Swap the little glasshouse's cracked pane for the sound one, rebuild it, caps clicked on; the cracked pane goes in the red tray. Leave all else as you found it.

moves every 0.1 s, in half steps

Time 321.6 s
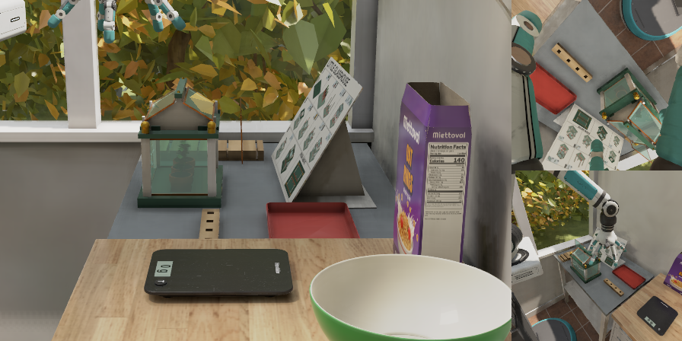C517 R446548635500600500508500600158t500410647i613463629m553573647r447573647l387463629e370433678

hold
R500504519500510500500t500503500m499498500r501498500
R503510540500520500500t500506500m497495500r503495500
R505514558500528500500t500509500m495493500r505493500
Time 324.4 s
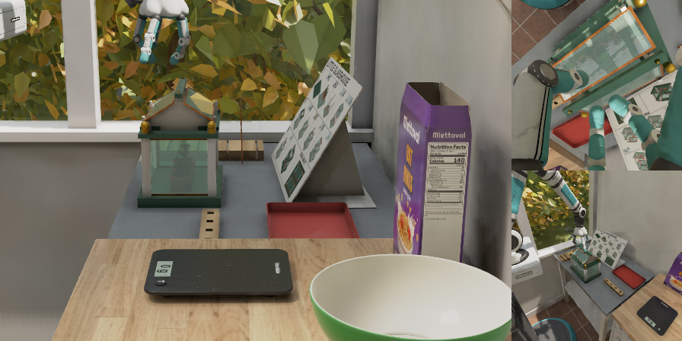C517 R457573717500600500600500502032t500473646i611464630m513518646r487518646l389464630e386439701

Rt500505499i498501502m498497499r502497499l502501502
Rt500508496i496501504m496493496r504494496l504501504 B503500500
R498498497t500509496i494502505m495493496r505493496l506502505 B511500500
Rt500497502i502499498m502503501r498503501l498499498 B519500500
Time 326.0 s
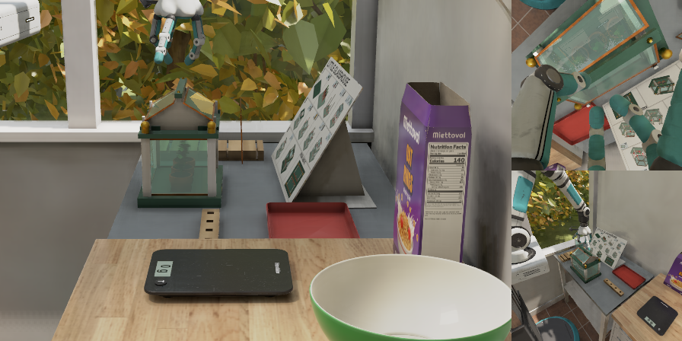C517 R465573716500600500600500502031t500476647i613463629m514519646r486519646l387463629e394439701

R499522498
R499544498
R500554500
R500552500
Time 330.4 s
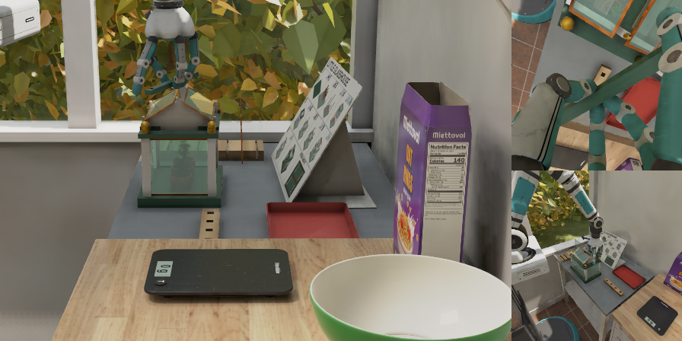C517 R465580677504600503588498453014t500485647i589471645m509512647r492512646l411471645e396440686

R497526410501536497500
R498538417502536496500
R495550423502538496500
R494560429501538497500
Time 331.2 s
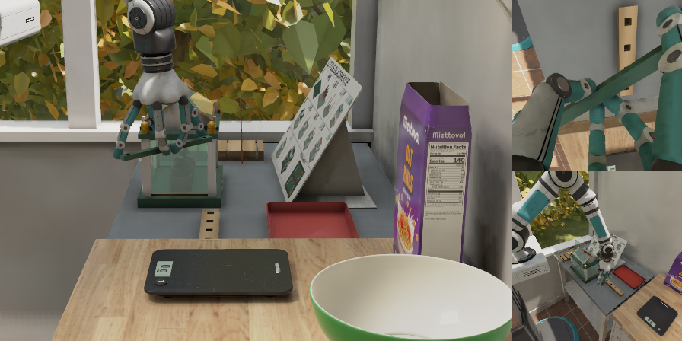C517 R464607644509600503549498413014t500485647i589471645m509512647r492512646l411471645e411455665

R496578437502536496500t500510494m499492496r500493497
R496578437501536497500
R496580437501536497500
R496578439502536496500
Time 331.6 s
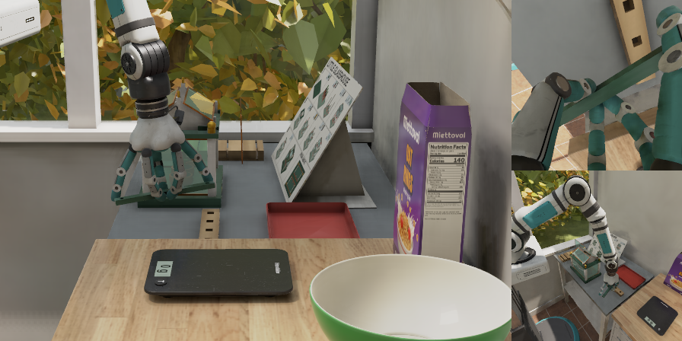C517 R464623631511599502526499403014t500485646i589471645m509512646r491512646l411471645e417470653

R496576439502536496500
R498568450501530497500
R498554466499520498500
R497540483499510498500
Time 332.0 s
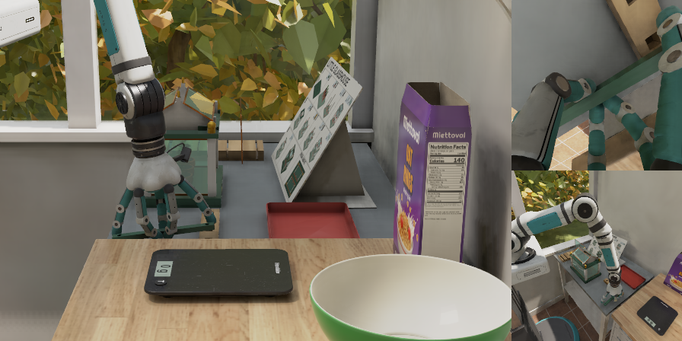C517 R464640620513599501503500400014t500485646i589471645m509512646r491512646l411471645e420484644

R497532495
R498522501
hold
R498500501
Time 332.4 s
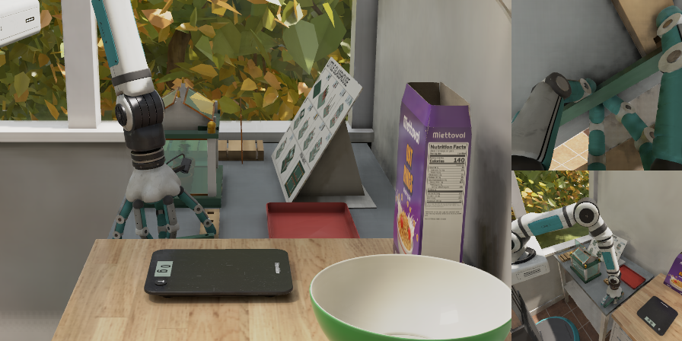C517 R464644620513599501503500400014t500485646i589471645m509512646r491512646l410471645e421488643

hold
Rm500492497r499493498
Rt500505498m500496499r500497499
R498500501t500501500m499500500r501500500
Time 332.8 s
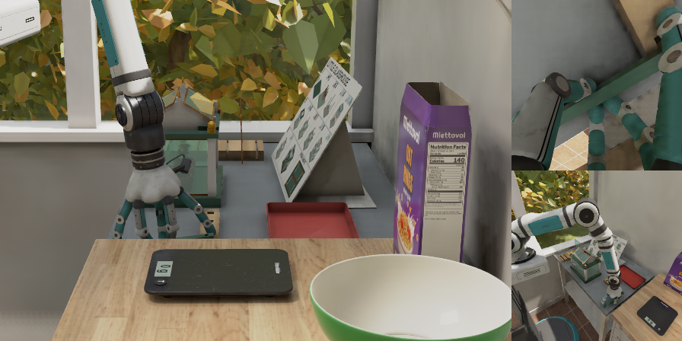C517 R464644620513599501503500400015t500484647i589471645m508513647r491513647l410471645e422488643

Rt500499500m500501500r500501500
Rm501501500
Rt500499499r499501499
Rt500499499m502501499r498501499
Rt500495499i502499499m504504499r496504499l498500499
Rt500495500i512496493m503504500r496504501l490497494
R499486503t500497501i516495490r498503501l488496493
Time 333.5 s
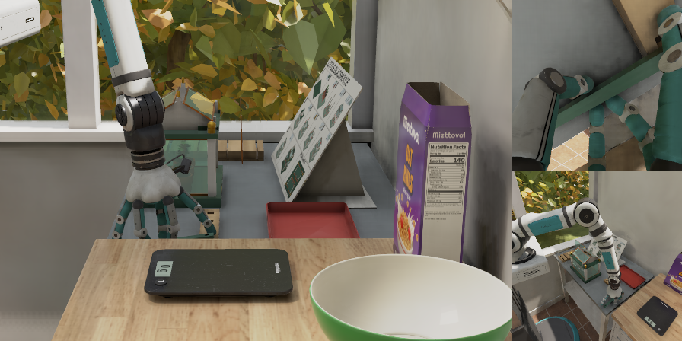C517 R463644620513599501503500400024t500479646i592470644m512516646r488516646l409471644e422488643

R499460503i516495489r499501501l479493485
R497432514498494501500i512496491
R494418536496482505500i509497493
R493412554494474506500i506498495
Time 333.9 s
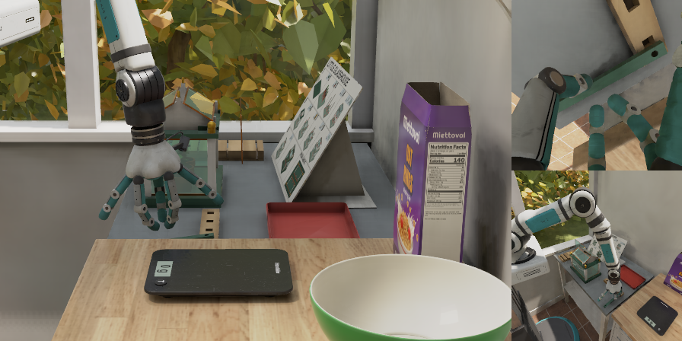C517 R463633622513599500507499400027t500479647i608465634m512517647r487517647l390465632e419477648

R491412559494470509500
R491412559492470510500i501499499
R493412561494470509500i502499498
R493412561495468510500i502499498
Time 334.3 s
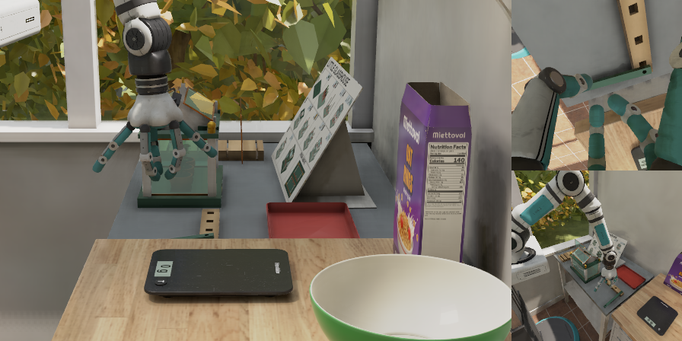C517 R462612637507600496532494405027t500479647i612464630m512517647r487517647l388464630e413460661

R490412560495468510500
R491414562494470509500
R489418567492470510500
R489428575493468511500
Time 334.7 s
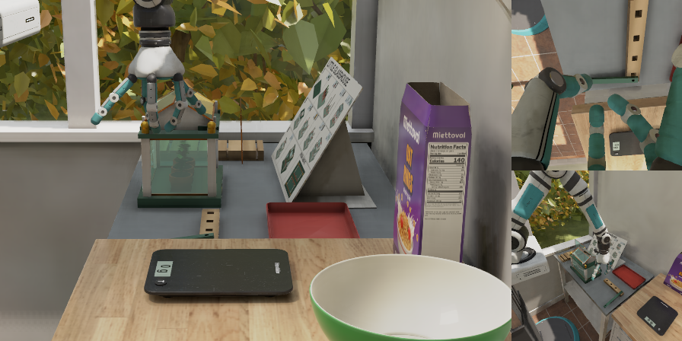C517 R459593651501600491554492416027t500479647i613463629m512517647r487517647l388464630e404446675

R490438583493466511500
R488452592495466510500
R487464597494466509500
R486478600494466509500
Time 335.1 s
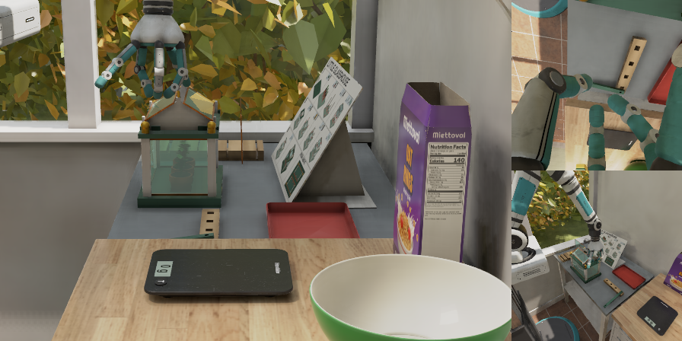C517 R457582668497599486573492432027t500479647i613463629m512517647r487517647l388464630e396440687

R485490603495468510500
R485498605495470510500
R485498605494470509500
R485498603494470509500
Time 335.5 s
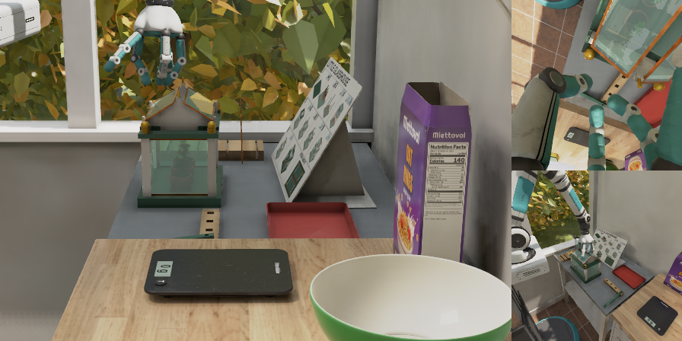C517 R454580694495597477589494455027t500479647i613463629m512517647r487517647l388464630e395439698

R485500603494470509500
R484500604496470509500
R484498604496470509500
R484500601494470509500
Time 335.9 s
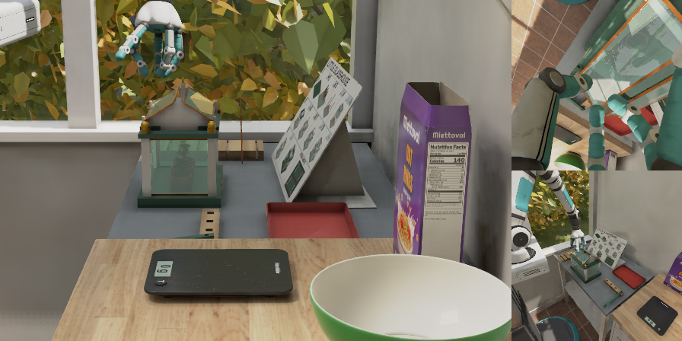C517 R451580718494595471597499477027t500479647i613463629m512517647r487517647l388464630e395441710

R485500603494470509500
R486504600496468509500
R486516593496468509500
R486538574494468509500
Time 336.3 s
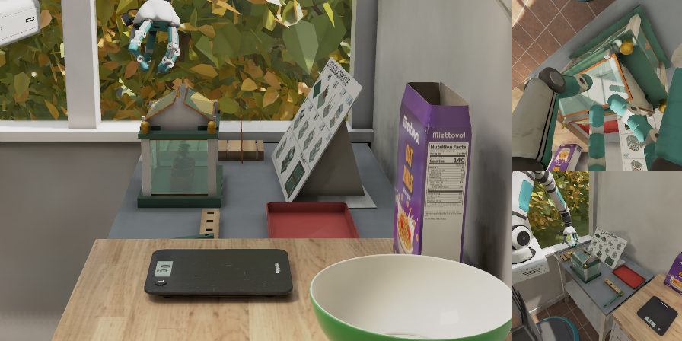C517 R448582740495593465600505502027t500479647i613463629m512517647r487517647l388464630e397447723

R491562550492466510500
R495570522495472508500
R497562499498484504500
R497540490501492502500
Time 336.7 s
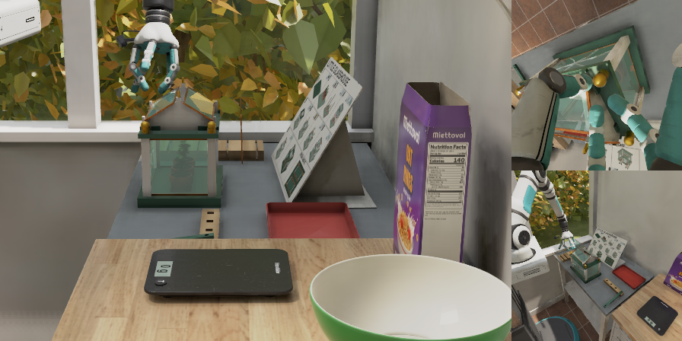C517 R447596747498591459597512521027t500479647i613463629m512517647r487517647l388464630e403457733

R496516493
hold
hold
hold
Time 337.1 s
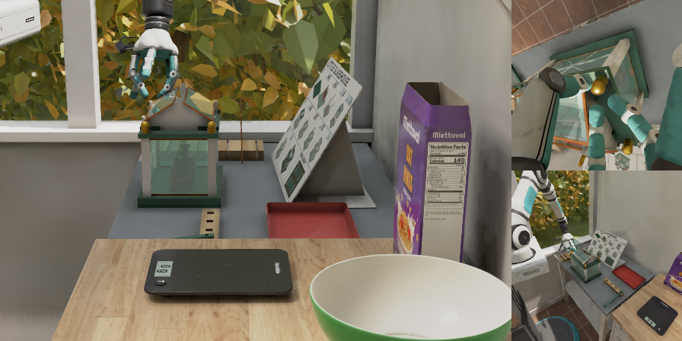C517 R447599746498591460597512522027t500479647i613463629m512517647r487517647l388464630e403458734

R499506494t500505500m498497500r502497500
R499516487t500506500m497496500r503496500
R499518487m497496500r503496500
R498514489t500504498i499500501m498497499r502497499
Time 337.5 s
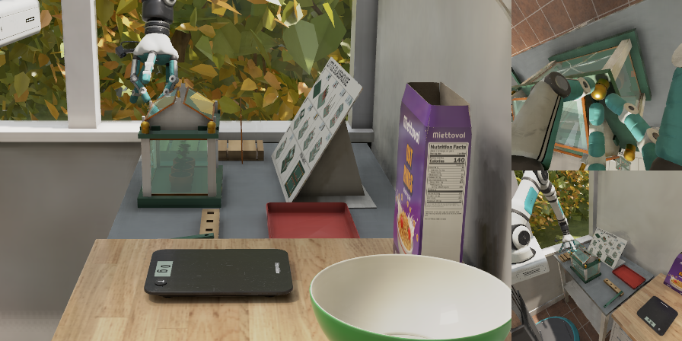C517 R447602745498592460597512522018t500484647i613463629m510514647r490514647l388464630e405459734

R498510492t500501500i500501500m499498500r501498500
R497508495i500501500
R497508495i500500499m499498500r501499500
R498508497t500501499i502499497
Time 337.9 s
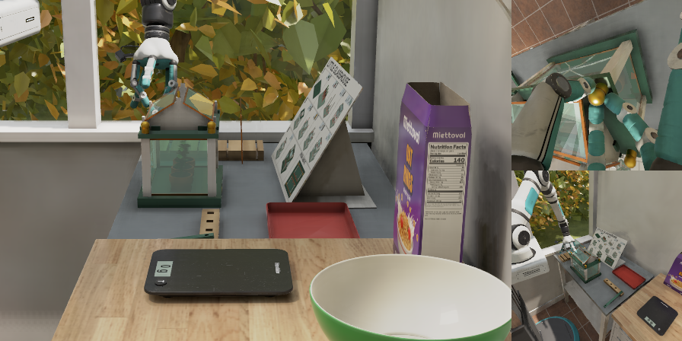C517 R447604744498592460597512522017t500484648i610465632m510514647r490513647l388464630e406460734

R498506497i502499498
R498506497i502499498r502499499
hold
Rt500503499i504499496
Rm502500501r502498499
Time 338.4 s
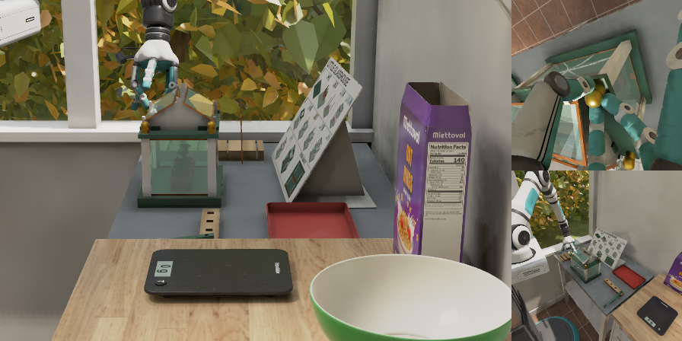C517 R447605744498592460597512522015t500483647i610465632m507511646r491513647l388464630e406461735

Rt500503498
Rt500504498i503499497
Rt500507496i501499499m499497498r503496497l502500502
Rt500511495i498500502m497494497r505493496l506502505
Rt500513493i495501504m495492495r506491494
R496502498498500501500t500514492i493502506m495491495r506491494l506502505
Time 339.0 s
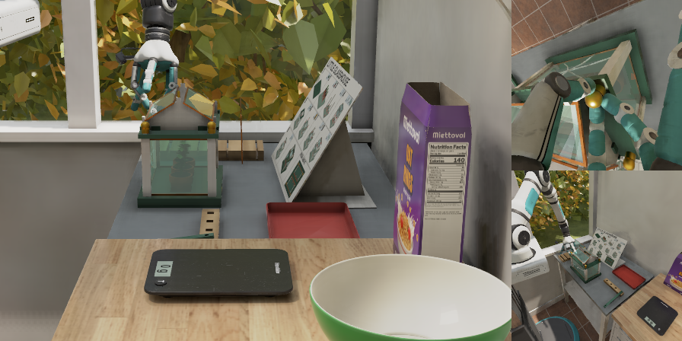C517 R447605744498592460597512522013t500484647i609465633m507511645r492512646l392465633e406461735

R497500499491500508500i494502505l506502505
R500500500485500514500t500513493i494502505l506502505
R501500502482502516500l506502504
R499498503483502515500t500512493m497493496r506492495l506502504
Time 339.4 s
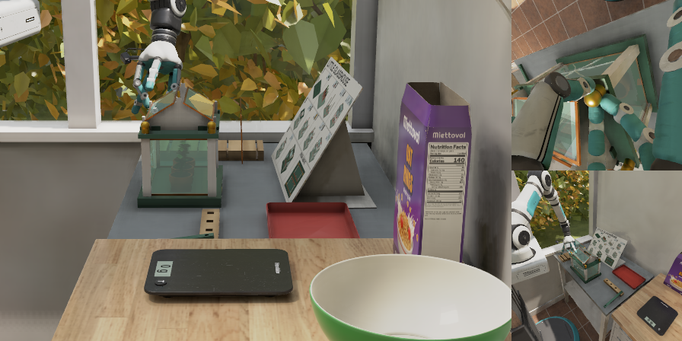C517 R448605745489586450595523520013t500483647i601467639m506511645r491511646l399467639e409466738

R496496498498500501500t500514492m496492496r507492495l507502504
R493492493513500487500m497493496l507502504
R493490493518500484500t500512494m497494497r505493496l506502504
R494490494515500486500t500509495i499501501m498495497r504494496l505502503
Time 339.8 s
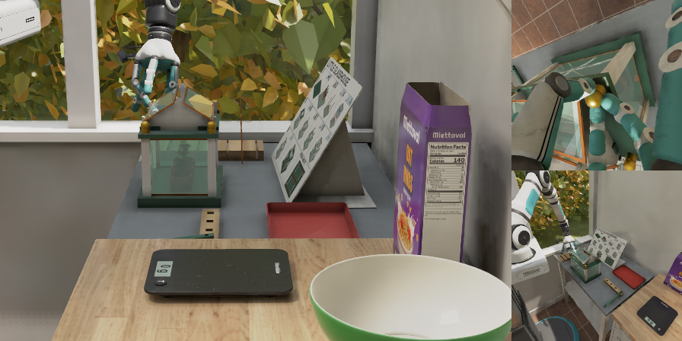C517 R447604744496590457597514521013t500484647i600467640m507511645r492513647l406470643e407462736

Rl504501502
R497496499503500498500l501500500
Rt500508496l501500500
Rm497494497l501500500
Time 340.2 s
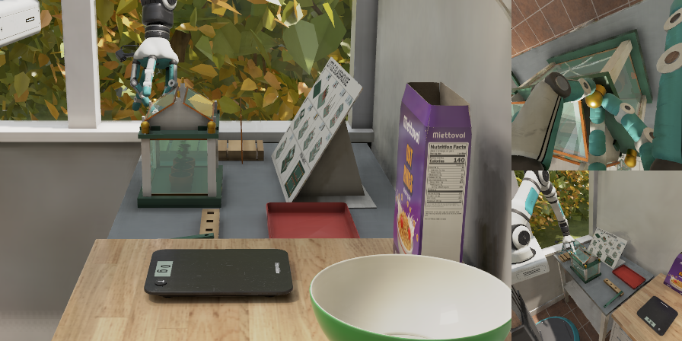C517 R447603744498592460597512522014t500484647i600468640m507511645r492513646l409470644e406460734

R499494498
R499478503
R497462507
R493458504499498498500
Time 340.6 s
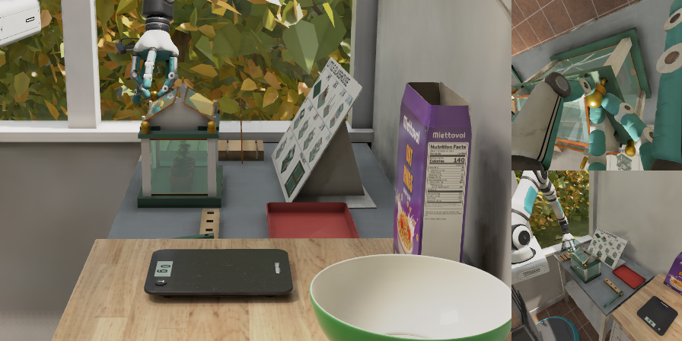C517 R447598745498592460597512522014t500484647i600468640m507511645r492513646l410471645e404457733

R488462496
R475478466500494500500
R463492436501488502500
R463498412501484502500
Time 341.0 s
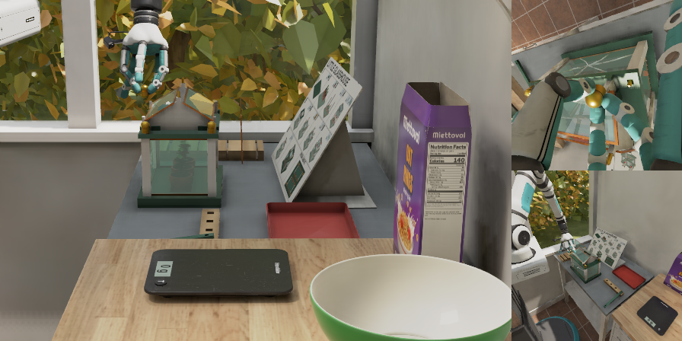C517 R441594736501592460595512529014t500484647i600468640m507511645r492513646l410471645e399451728

R469498399502484499500
R479498393502484499500
R488498392501484502500
R494498394501484502500t500510495m496493496r504492496
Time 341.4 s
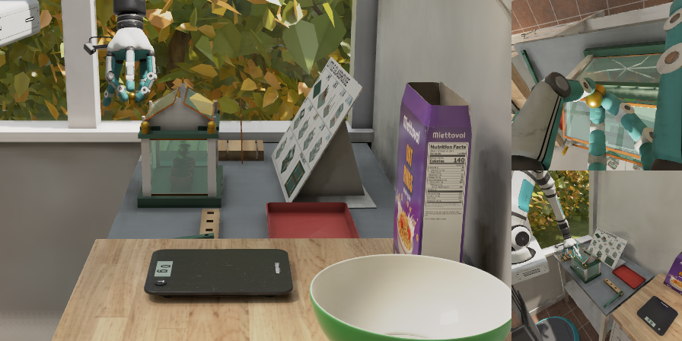C517 R438594712505592462591512541014t500484647i600468640m507511645r492513646l410471645e397445717

R495498393500484500500t500511494m495493495r504491495
R495498393500484500500t500512494m495492495r505491495
R495500393500484500500
R498510393499484498500
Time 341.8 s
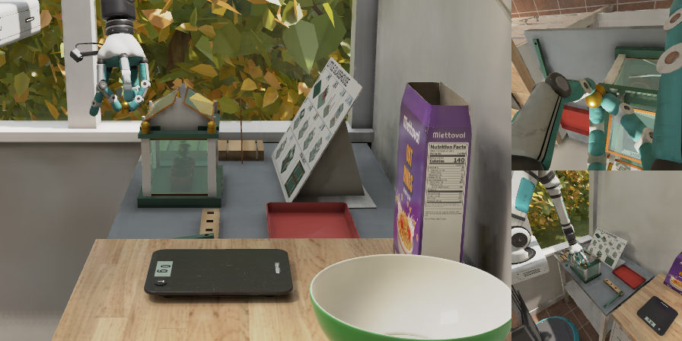C517 R438595692509593464586512550013t500484647i600468640m507511645r491512646l410471645e397441704

R502520396499484498500
R504536411500484500500
R508550425500482500500t500510494m496493496r505492495l501501500
R512560439500484500500
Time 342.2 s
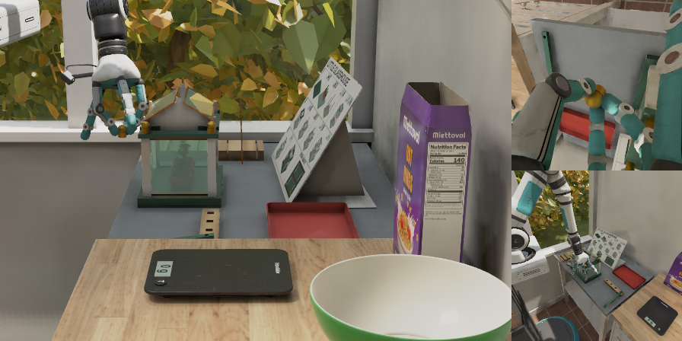C517 R439604670513593466577512563013t500484647i600468640m507511645r491513646l411471645e405446693

R513570452501486497500
R514580461501484497500
R517590466502484499500
R518596468500486500500t500512494m495492495r506491494
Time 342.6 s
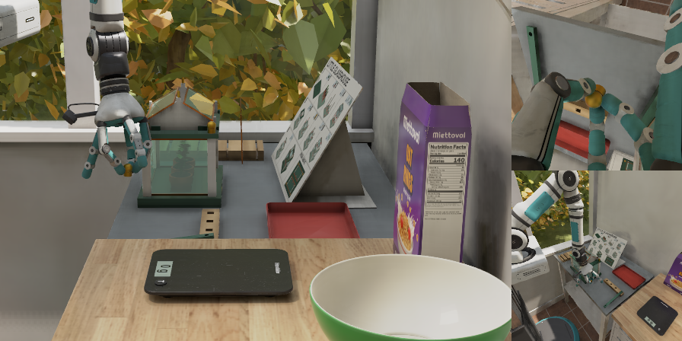C517 R442623662517594469569511571013t500484647i600468640m507511645r491513646l412472645e421461684

R517596471499486498500
R515586475501486497500
R510564482502490499500
R505544490502494499500
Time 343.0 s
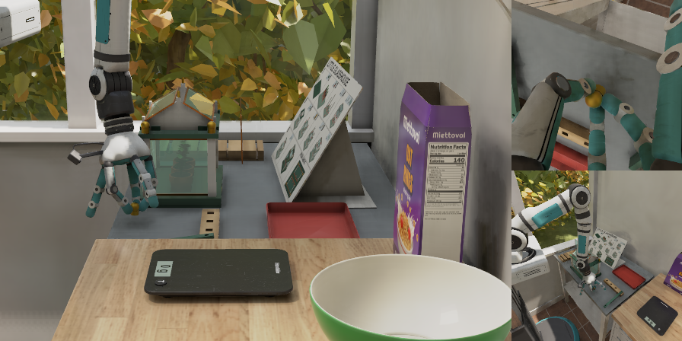C517 R446640658520594471563511577013t500484647i600468640m507511645r492512646l412472645e432479676

R502534496t501510494m496493496r505492495
R499526498t501507496m498495498r504494497
R499512498
hold
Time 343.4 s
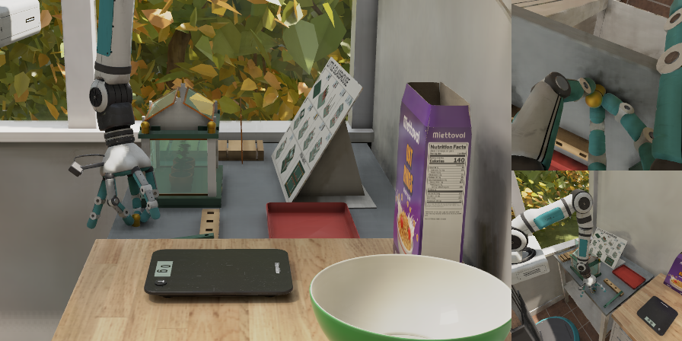C517 R446645657520594471562510577014t500484647i600468640m507511646r492513647l412472645e434485675

Rm497495497
hold
Rt500505498m498497498r502496498
R497500499t500501500m500499500r501499500
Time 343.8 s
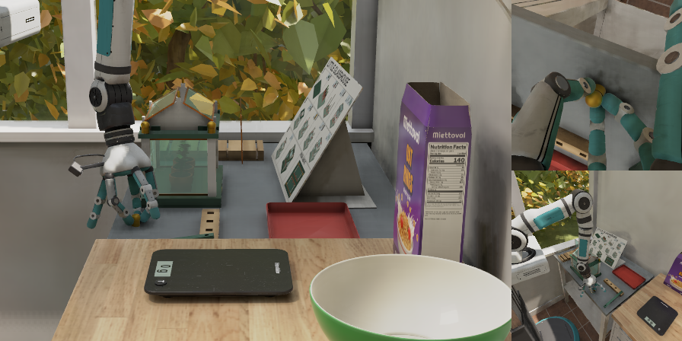C517 R446645657520594471563510577014t500484647i600468640m507511646r492513647l412472645e434485675

Rt500499500m501500500r500501500
Rm501501500
Rt500499499m501501500r499501499
Rm501502500
Rt500496500i502499499m503504501r497504500l497499499
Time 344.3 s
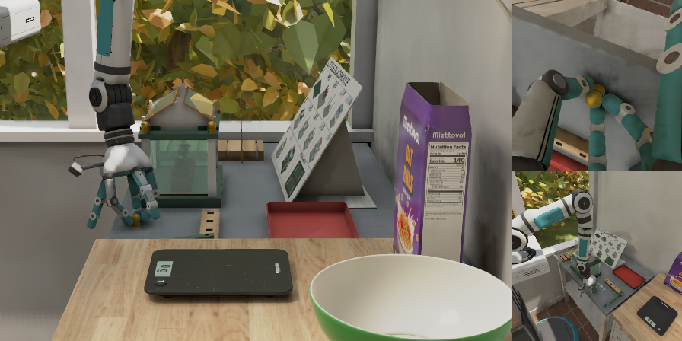C517 R446645657520594471562510577017t500482647i600468640m508512645r491514646l412472645e434485675

Rt500495500i506498495m505506501r497504500l489496495
Rt500497500i505498496m506507501l487496493
R498490501i510496492m507507501r498501500l485495490
R496474505i510496492m507506502l488496491
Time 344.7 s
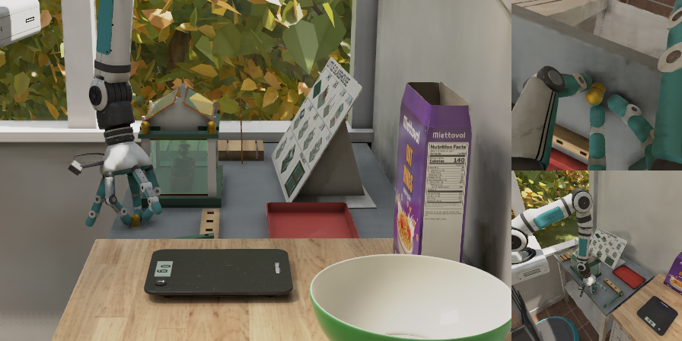C517 R446644658520594472562510577028t500478647i604466637m513518646r488517646l398467637e434484675

R494450509500502500500i507498494m502502501l489496492
R496430509500508500500i504499496m499499501
R503414505498514501500i504499496l495498496
R510406501498516501500m498498500
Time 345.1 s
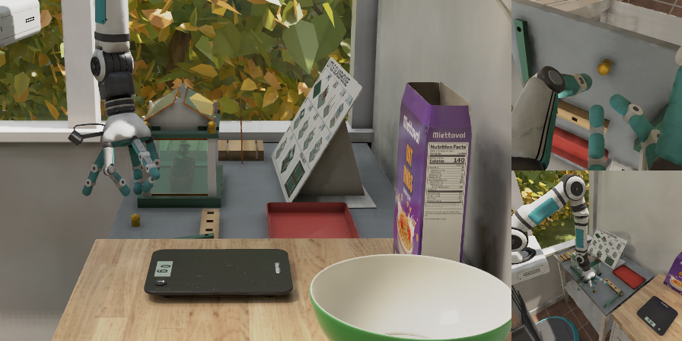C517 R446627659518593469568511573028t500478647i610464631m514519647r487517646l388463630e427470679

R513412499499516503500
R513422499499516503500
R512428500500514500500
R509428499500514500500
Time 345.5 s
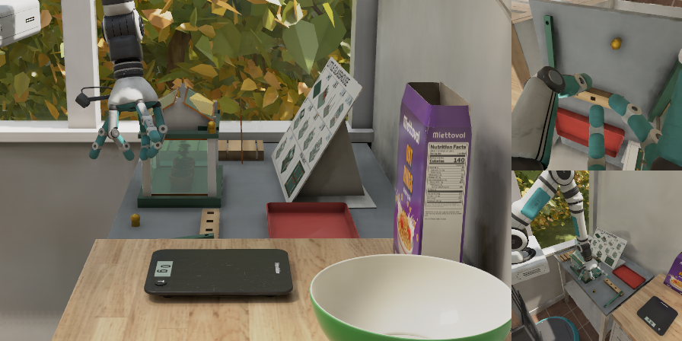C517 R449610659514594467576511564028t500478647i612464629m513518647r487517646l387463629e415454683

R508428498499516503500
R509426499499516503500
R514420503498516501500
R518414510498518501500
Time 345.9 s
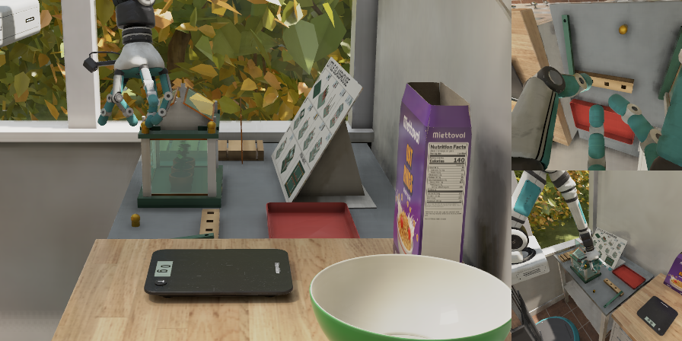C517 R452592660509593465583513554028t500478647i612464629m513518647r487517646l387463629e403444686

R525414525499522503500
R529420543500524504500
R535438565499524503500
R542458580499522503500
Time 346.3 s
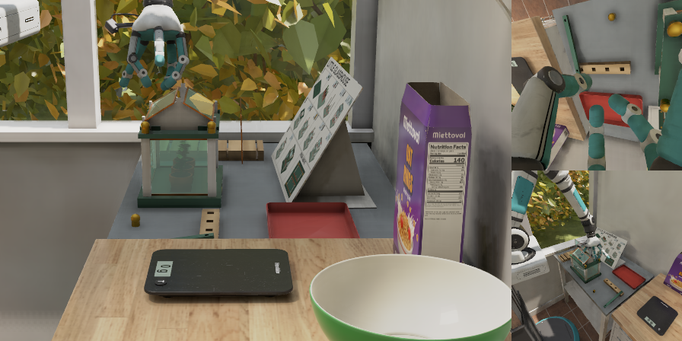C517 R458578669502593464590514541028t500478647i612464629m513518647r487517646l387463629e395439692

R544478588501518502500
R542492592501516502500
R540498593498516501500
R540500593500516500500
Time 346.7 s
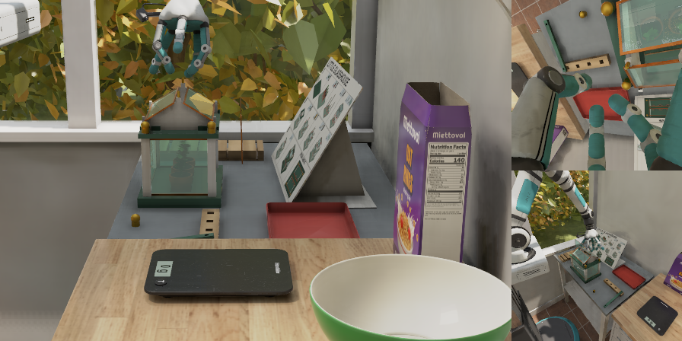C517 R469575693495593463595516527028t500478647i612464629m513518647r487517646l387463629e401443700

R538502594500516500500
R537504592501514502500
R535510591501512502500
R532516591500512500500
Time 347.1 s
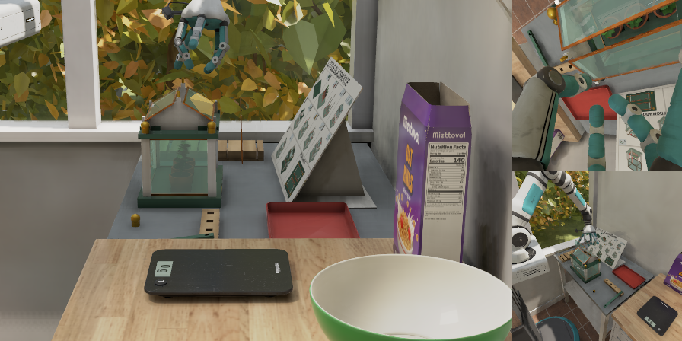C517 R478577714490593464597517516028t500478647i612464629m513518647r487517646l387463629e409451710

R526526592500510500500
R520534591502506499500
R516544588502504499500
R512550584
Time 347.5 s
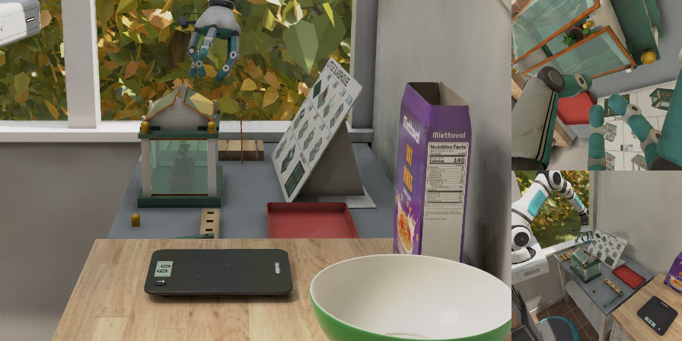C517 R482586735488592464598517511028t500478647i612464629m513518647r487517646l387463629e417463721

R505552577502502499500
R502550564
R499546536
R496536509
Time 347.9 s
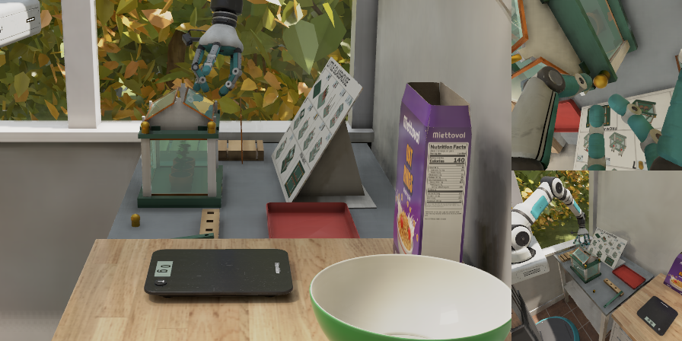C517 R483597747488592464598517510028t500478647i612464629m513518647r487517646l387463629e421474729

R496518498
hold
hold
R497498499t500501500m499499500
R495506496t500504500m497496500r502497500
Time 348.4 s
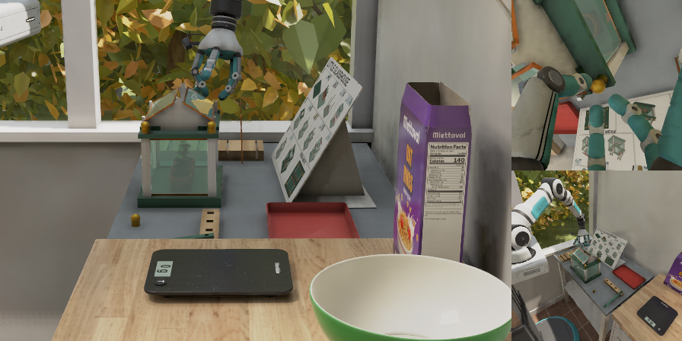C517 R483598747488593465598517511027t500478647i612464629m513518647r487517646l387463629e421475730

R494516490t500505500m497495500r503496500
R494518490t500505500m497496500
R495514491t500503499m498498499r501499499
R496510493t500504498i497501503m497497498r502498498l502501502
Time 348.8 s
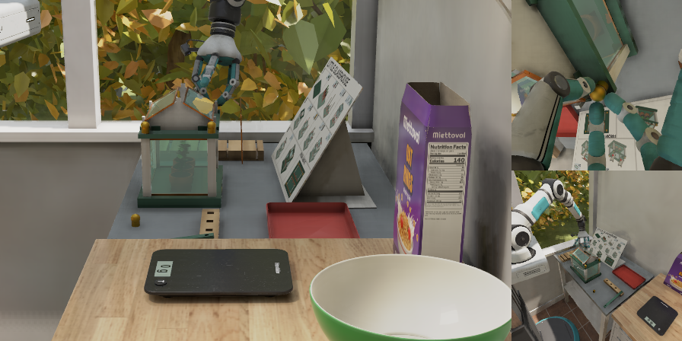C517 R482602745488593465598517511018t500483647i612464629m510514647r490514646l387463629e422477730

R496508493t500501500i501500500m499499500r501500500l500501500
R497508495t500503499i498501502m498497499r502498500l501501501
R498508497i495501504l502501502
R498506497i494502505l505501504
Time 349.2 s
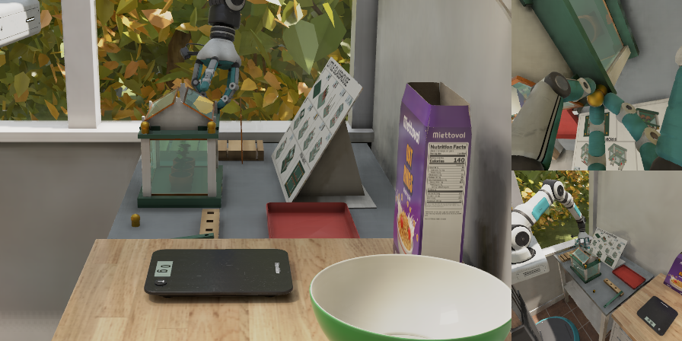C517 R482604745488593465598517511016t500484646i610464631m509513646r490514647l388464630e423478730

R498506497i494502505m499498499r502497498l506501505
Ri495502504l504501503
Ri496501503m501500500l504501503
hold
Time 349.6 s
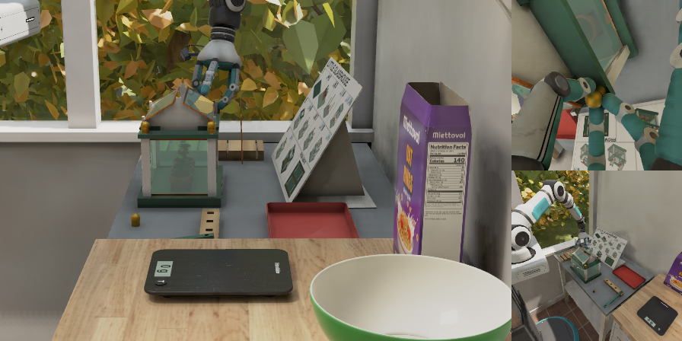C517 R482605745488593465598516511015t500484647i605466636m508511645r490513646l394465635e423478730

Ri498501502l504501503
Rt500505497i499500501m501499500r502496498
Rt500510494i498501501m498495498r505492495l503501502
Rt500516490i498501501m495491495r508488492l504501502
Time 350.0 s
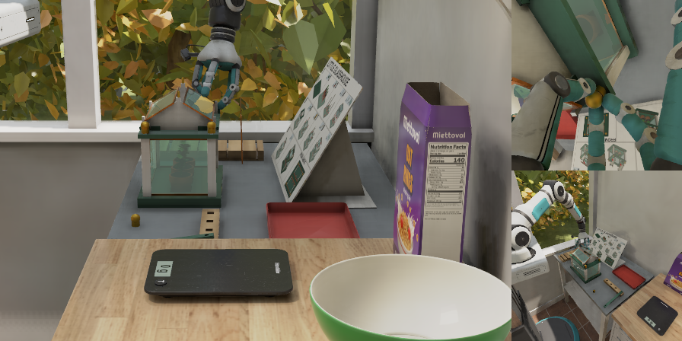C517 R482605745488593465598516511014t500485646i601467638m508511645r490513646l398467638e423478730

Rt500518489i496501503m494489494r510486491l505502503
R498500497499500503500t500518488i493502504m493489493r510486490l506502504
R499500498492500510500t500519488l507502504
R498500501485500514500i496501502r510486490l507502504
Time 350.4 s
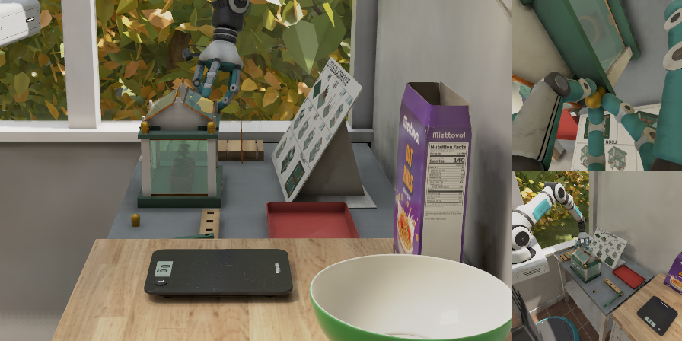C517 R483605745484591461597521510013t500485646i595469642m507511645r490512646l405469642e424481731

R499498503482500516500i495502502m494490494l505502503
R498498501483500515500i495502502l504502502
R496494498499500503500
R494492494513500487500
